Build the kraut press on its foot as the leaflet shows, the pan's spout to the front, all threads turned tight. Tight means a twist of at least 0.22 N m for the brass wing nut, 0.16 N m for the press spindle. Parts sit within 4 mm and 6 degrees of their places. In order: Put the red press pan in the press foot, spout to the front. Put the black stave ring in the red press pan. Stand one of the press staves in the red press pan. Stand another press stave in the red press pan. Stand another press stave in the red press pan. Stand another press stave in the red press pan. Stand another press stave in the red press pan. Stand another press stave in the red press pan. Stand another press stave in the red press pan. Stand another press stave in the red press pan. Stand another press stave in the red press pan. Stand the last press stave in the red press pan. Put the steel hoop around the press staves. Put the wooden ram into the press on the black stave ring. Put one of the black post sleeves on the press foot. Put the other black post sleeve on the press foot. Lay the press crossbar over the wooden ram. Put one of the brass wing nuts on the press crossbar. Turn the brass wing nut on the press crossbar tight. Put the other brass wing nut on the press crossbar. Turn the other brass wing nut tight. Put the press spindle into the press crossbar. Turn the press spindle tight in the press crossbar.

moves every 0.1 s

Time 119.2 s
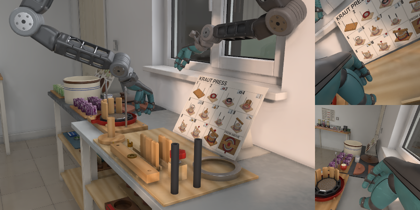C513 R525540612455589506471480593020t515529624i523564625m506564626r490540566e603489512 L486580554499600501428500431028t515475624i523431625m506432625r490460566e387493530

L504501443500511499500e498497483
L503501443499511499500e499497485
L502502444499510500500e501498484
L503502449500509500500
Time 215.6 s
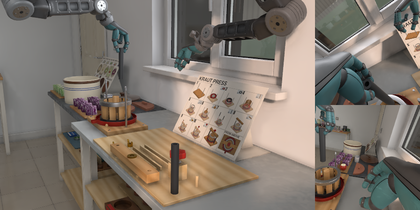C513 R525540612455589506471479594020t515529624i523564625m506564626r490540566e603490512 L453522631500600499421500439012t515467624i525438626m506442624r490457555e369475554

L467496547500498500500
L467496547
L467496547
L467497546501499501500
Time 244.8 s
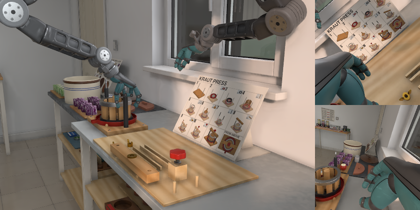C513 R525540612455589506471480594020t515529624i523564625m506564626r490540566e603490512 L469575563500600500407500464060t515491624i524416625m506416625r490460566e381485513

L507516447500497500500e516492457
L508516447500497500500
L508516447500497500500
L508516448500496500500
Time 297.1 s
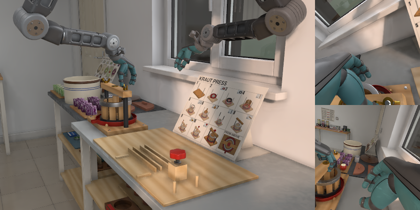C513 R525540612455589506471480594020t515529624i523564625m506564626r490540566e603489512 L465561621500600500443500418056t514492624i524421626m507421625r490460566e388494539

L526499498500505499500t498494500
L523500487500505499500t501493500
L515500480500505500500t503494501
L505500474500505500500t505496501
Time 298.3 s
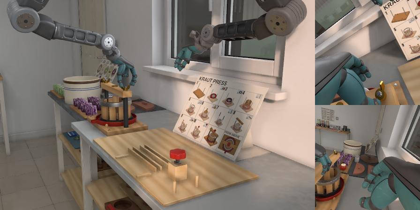C513 R525540612455589506471480594020t515529624i523564625m506564626r490540566e603489512 L463561615500600500426500433053t519488625i524421626m507421625r490460566e379487544

L517499519500505500500t494500500
L524499509501505500500t496497500
L525499499501505500500t497495499
L522500487500505500500t500494499
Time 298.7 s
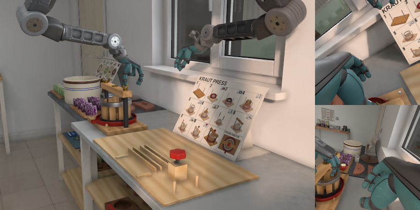C513 R525540612455589506471480594020t515529624i523564625m506564626r490540566e603489512 L471561619500600500421500438055t512490624i524421626m507421625r490460566e384490550

L515500480500505500500t502494500
L506500474500505500500t503495500
L495501475500505500500t504496500
L484501480499505500500t505499500
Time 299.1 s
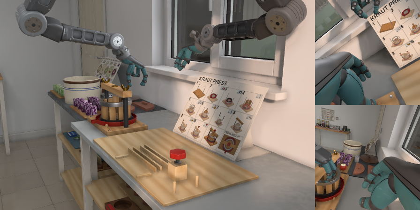C513 R525540612455589506471480594020t515529624i523564625m506564626r490540566e603489512 L475560610500600501417500445046t512482624i524421626m507421625r490460566e383490547

L478501489499505500500
L476501501500505500500t503504501
L479501510500505500500t501506501
L486501516500504500500t499507501
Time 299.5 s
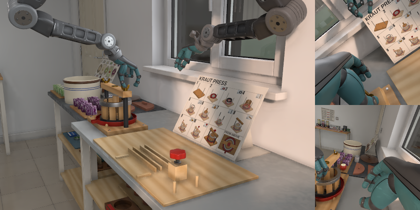C513 R525540612455589506471480594020t515529624i523564625m506564626r490540566e603489512 L466561608500600500413500451045t519481624i524421626m507421625r490460566e375483549

L493501517500504500500t498507501
L499501514t496505501
L501500510500502500500t495502500
L502500506
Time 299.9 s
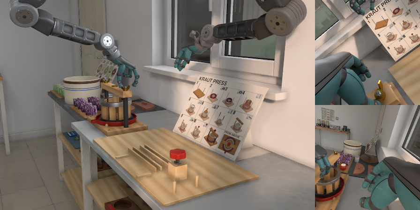C513 R525540612455589506471480594020t515529624i523564625m506564626r490540566e603489512 L465561613500600499411500454054t519490625i524421626m507421625r490460566e375482554

Lt494497499
Lt494496499
Lt493495499
Lt493494499
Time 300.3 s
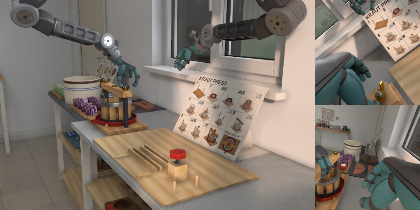C513 R525540612455589506471480594020t515529624i523564625m506564626r490540566e603489512 L465561613500600499411500455054t517490624i524421626m507421625r490460566e375482554

hold
Lt494494500
Lt495496500i500501500m500501500
L500499503501501500500t498499500i500512500m500512500
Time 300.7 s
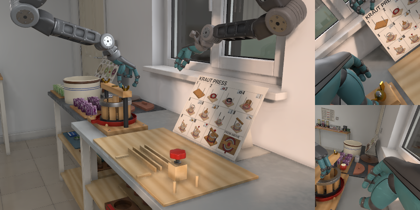C513 R525540612455589506471480594020t515529624i523564625m506564626r490540566e603489512 L465562613500600499411500455053t516489625i524421626m507421625r490460566e375482554

L499499501501502500500t499499500
L497499500501503500500i500511500m500511500
L497500498501503500500t500489499i499500499m499499499r500500499
L497500496500503500500t501476496i499504498m499502497r500500497
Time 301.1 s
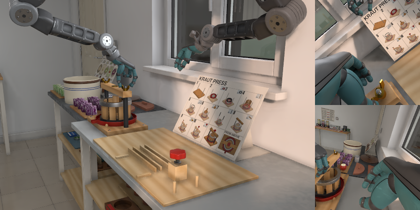C513 R525540612455589506471480594020t515529624i523564625m506564626r490540566e603489512 L464561613500600501409500458038t516487625i524433625m506433625r490460565e374481554

L497500495500503500500t502465491i498510496m499508495
L497499496500503500500t502469490i499511496m500510496r500500497
L499499497501503500500t501470489i499513496m500513496r500500497
L501499499501503500500i499510498m500510498r500500497
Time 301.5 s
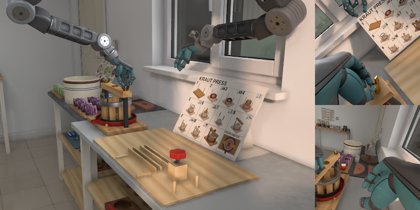C513 R525540612455589506471480594020t515529624i523564625m506564626r490540566e603489512 L462562610499600500408499462004t519462620i522444621m506443620r490460561e372479554

L501498499501503499500t500485494i499506499m500505500r500500497
L500499499500502499500t499486496i499508499m500503502r500499497
L500500499t498492499i500506500m500499503
L501501500500506500500t498498500i501504500m500498503r500499498
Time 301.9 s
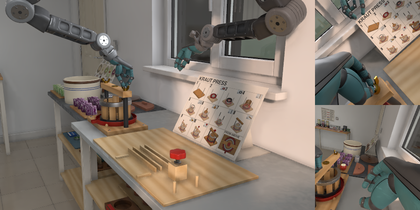C513 R525540612455589506471480594020t515529624i523564625m506564626r490540566e603489512 L462561610500600501407501464000t518460621i522445623m506449621r490459558e371478555

L501501500500513501500t498501500i501502500m500496502r500499498
L500502501500517501500t498504501i500500501m500496502r500499499
L500502500500519500500t497504501i500499500m500496501
L499502500500519500500t497509502i501496501m500495502r500500502
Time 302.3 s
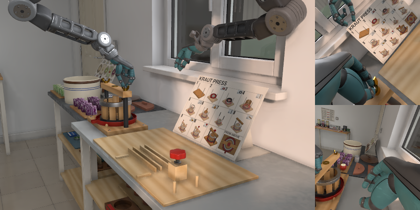C513 R525540612455589506471480594020t515529624i523564625m506564626r490540566e603489512 L462561609500600501401501485004t519463622i523445624m506444624r490458556e372476561

L499502500500519501500t496508502r500501505
L500502500499519501500r500501506
L499502500499519501500r500501505
L499502499500519500500
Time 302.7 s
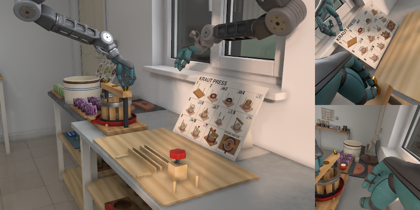C513 R525540612456589506471480594020t515529624i523564625m506564626r490540566e603489512 L463561610500600501401500512007t522464622i523444624m506440625r490459562e375476566

L499502499500520500500
L499502499499520501500r500500502
L499502499499520501500
L498502499500520501500
